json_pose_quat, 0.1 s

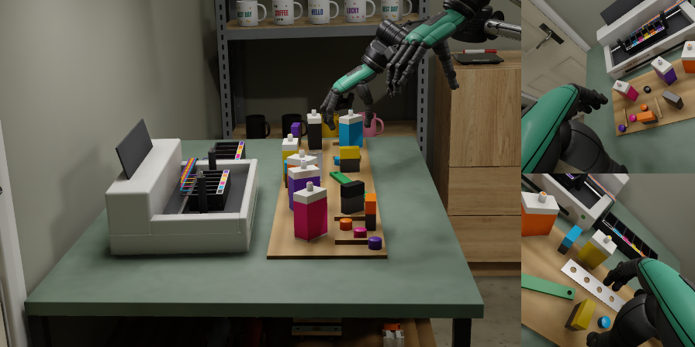R 623 -287 126, -1 -1 -100, 98 -21 -1, 66, tips 15 6 124, 24 87 126, 6 88 125, -10 40 66, -21 39 60. L 603 87 276, 0 0 -100, -100 0 0, 96, tips 15 12 123, 21 -106 124, 4 -106 125, -13 -107 122, -28 -104 102. Base. Camera 1133 1329 528, -17 -94 -29, -98 19 -4
{"right": {"position": [0.623, -0.287, 0.126], "rotation": [0.001, -0.777, -0.629, 0.005], "gripper": 0.066, "thumb": [0.015, 0.006, 0.124], "index": [0.024, 0.087, 0.126], "middle": [0.006, 0.088, 0.125], "ring": [-0.010, 0.040, 0.066], "little": [-0.021, 0.039, 0.060]}, "left": {"position": [0.603, 0.087, 0.276], "rotation": [0.000, 0.707, -0.707, 0.000], "gripper": 0.096, "thumb": [0.015, 0.012, 0.123], "index": [0.021, -0.106, 0.124], "middle": [0.004, -0.106, 0.125], "ring": [-0.013, -0.107, 0.122], "little": [-0.028, -0.104, 0.102]}, "base": [0.000, 0.000, 0.000]}

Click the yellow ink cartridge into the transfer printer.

{"right": {"position": [0.622, -0.287, 0.104], "rotation": [0.000, -0.777, -0.629, 0.004], "gripper": 0.060, "thumb": [0.015, 0.008, 0.124], "index": [0.024, 0.086, 0.126], "middle": [0.006, 0.086, 0.125], "ring": [-0.010, 0.039, 0.066], "little": [-0.021, 0.039, 0.059]}}
